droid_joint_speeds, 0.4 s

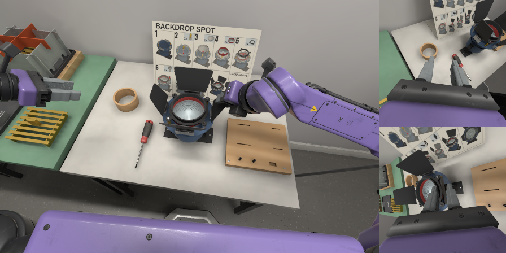R joints 73 51 113 133 33 92 62, 465 -70 994, 53 34 -78, -5 -90 -43, 22. L joints 79 109 103 120 111 58 -60, 454 382 1012, 55 -53 -65, -69 -72 0, 42. Torso joints 709. Base. Head 4 59. Camera 119 6 1410, 51 4 -86, 8 -100 0

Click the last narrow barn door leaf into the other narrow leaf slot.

[0.07, 0.53, 0.36, 0.30, 0.53, 0.01, -0.18, 0.47, 0.00, 0.00, 0.00, 0.00, 0.00, 0.00, 0.00, 0.56, 0.000, 0.000, 0.000, 0.000, 0.00, 0.00]
